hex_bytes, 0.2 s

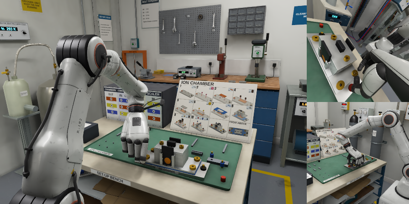R -56 463 784, 0 100 7, 3 6 -100, 10, tips 24 44 155, 25 90 157, 9 62 105, -14 57 93, -30 55 84. Base. Camera 491, -1 27 96, 100 3 0

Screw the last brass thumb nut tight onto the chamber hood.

8E380B7FF800800800EDC800800800800800800800800800800800800800800800800800800
